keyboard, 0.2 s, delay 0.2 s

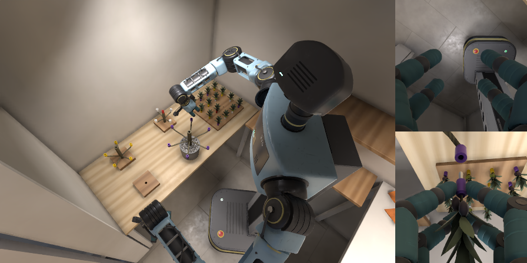R -16 949 776, 32 91 28, -66 0 76, 6, tips 18 -11 130, 19 11 130, -19 6 128, -19 -6 129. L -127 907 155, 0 100 0, 10 0 100, 39, tips 19 27 131, 19 -28 131, -19 -28 131, -19 28 131. Base. Camera 1201, 1 83 56, 100 -1 0

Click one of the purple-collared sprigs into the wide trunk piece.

R> f7 x6
